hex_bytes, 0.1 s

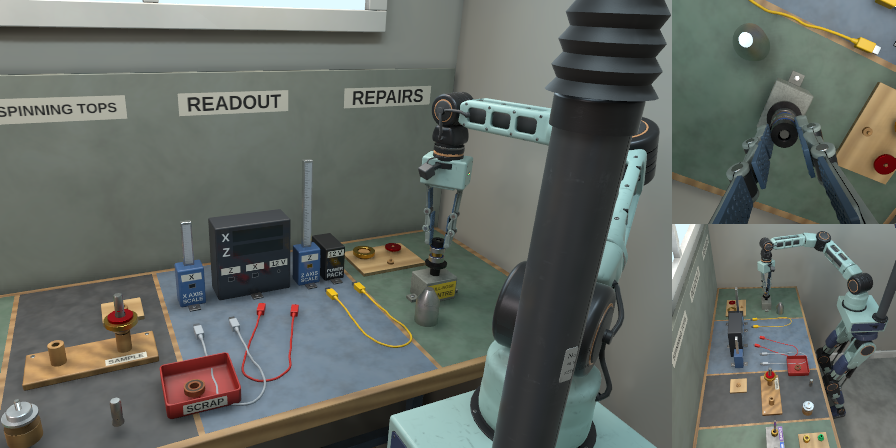R 245 468 1095, 0 100 0, -89 0 45, 29. Base. Camera 621, 1 38 93, 100 -3 0

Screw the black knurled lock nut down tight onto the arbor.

8008008007FE802AA0D91800800800
